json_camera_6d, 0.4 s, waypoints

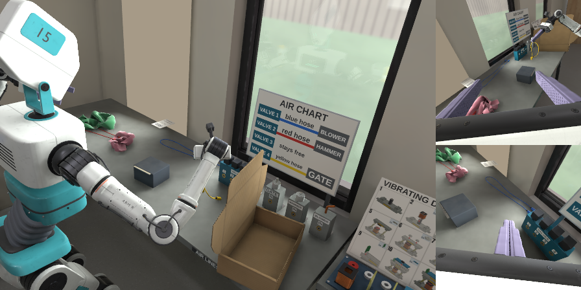R -42 47 1320, -15 14 98, 99 0 15, 0. L -670 -218 1453, 92 34 17, -2 50 -86, 128. Base. Camera 1669, 8 -88 -47
{"right": {"position": [-0.042, 0.047, 1.320], "rotation": [-0.018, -0.990, 0.139, 0.989, 0.003, 0.150], "gripper": 0.000}, "left": {"position": [-0.670, -0.218, 1.453], "rotation": [0.382, -0.795, -0.471, -0.021, 0.502, -0.865], "gripper": 0.128}, "base": [0.000, 0.000, 0.000]}

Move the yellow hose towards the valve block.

{"right": {"position": [-0.153, 0.143, 1.344], "rotation": [-0.064, -0.980, 0.188, 0.979, -0.025, 0.201], "gripper": 0.000}, "left": {"position": [-0.670, -0.217, 1.453], "rotation": [0.382, -0.795, -0.471, -0.021, 0.502, -0.864], "gripper": 0.128}, "base": [0.000, 0.000, 0.000]}
